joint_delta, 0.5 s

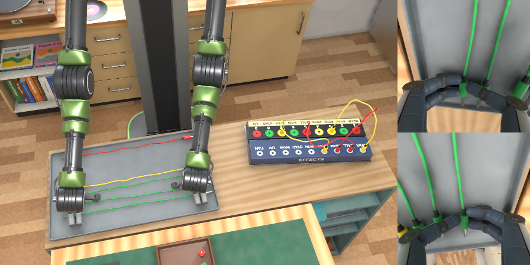R joints 7 49 16 -15 -100 -7, 624 -340 6, 7 -16 -98, 99 10 5, 9, tips 0 -13 129, 12 13 131, -12 13 130. L joints -15 43 28 7 -108 22, 595 94 5, 4 13 -99, -100 -8 -5, 7, tips 0 12 128, 12 -12 130, -12 -12 130. Torso joints 636. Base. Camera 1235 19 1269, -58 6 -81, 11 99 0

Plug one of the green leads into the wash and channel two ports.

R500514467501521505491t500520485i500482489m500482489 L499499501499503500493t500481487i500515491m500515491 B500500500
